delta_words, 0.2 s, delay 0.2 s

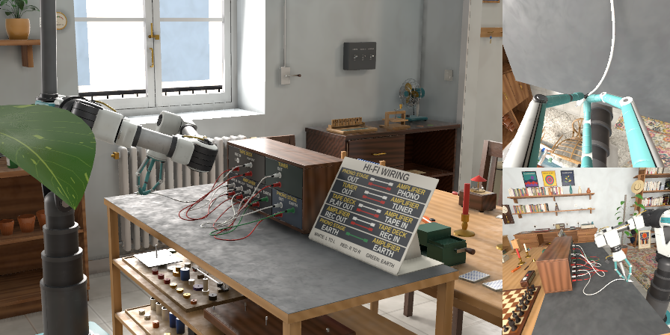R -419 629 2580, -36 93 1, 17 7 -98, 4, tips 0 -12 198, 3 5 196, -5 5 198. Base. Camera 700, 0 20 98, 100 0 0

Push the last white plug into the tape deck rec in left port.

R right 75 up 57 away 1 cw 50 open 24t500525490i476480485m525478485 B500500500
